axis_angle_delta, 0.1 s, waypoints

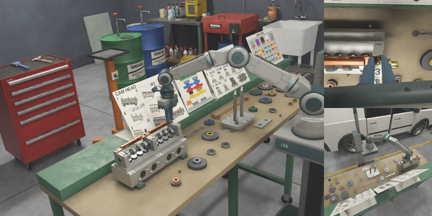R 396 -577 185, 0 0 -100, -99 -12 0, 12. Base. Camera 1463 513 906, -63 -67 -40, -70 71 -9

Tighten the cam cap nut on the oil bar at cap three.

position: -0.1 0.0 0.1; rotation: 0.00 0.00 -1.00 5.8; gripper: 0.0
base: 0.0 0.0 0.0
